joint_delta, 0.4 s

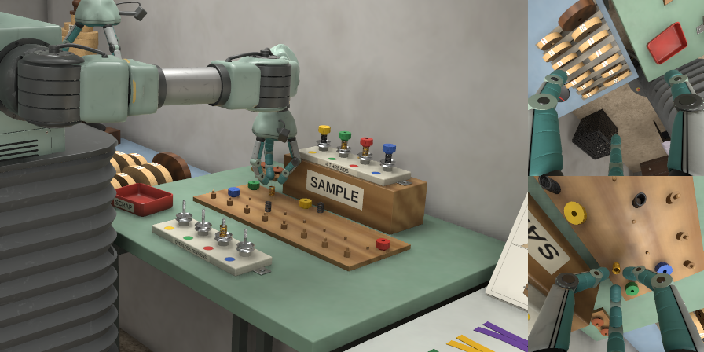R joints 88 13 -92 62 -124 104 76, 614 -83 52, 0 0 -100, -50 87 0, 24, tips 0 -20 146, 17 10 146, -17 10 147. L joints 121 51 -94 120 -104 120 -60, 382 232 260, 0 0 -100, 0 -100 0, 142, tips 0 82 147, 71 -41 147, -71 -41 147. Torso joints 299. Base. Camera -493 -1268 559, 64 70 -30, 75 -66 4

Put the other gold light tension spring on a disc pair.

R491508500512496492509501t500500500i500500500m500500500 B500500500
